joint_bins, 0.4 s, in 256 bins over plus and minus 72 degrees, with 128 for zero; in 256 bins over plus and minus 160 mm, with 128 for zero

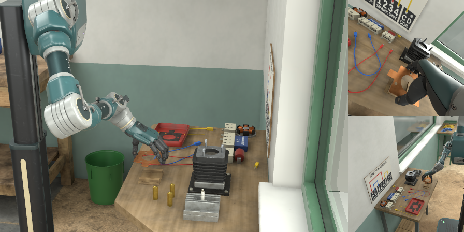R joints 23 50 -85 125 -14 -74 100, 337 -88 75, 7 12 -99, 99 -13 6, 83, tips 15 -1 124, 21 97 125, 4 95 125, -13 96 121, -27 93 108. Torso joints 876. Base. Camera 475 -1678 829, -3 93 -36, 100 4 0

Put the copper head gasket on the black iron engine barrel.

148 133 137 136 157 127 116 179 128 128 128 128 128 128 128 128 128 128 128 128 128 128 128 128 128 128 128
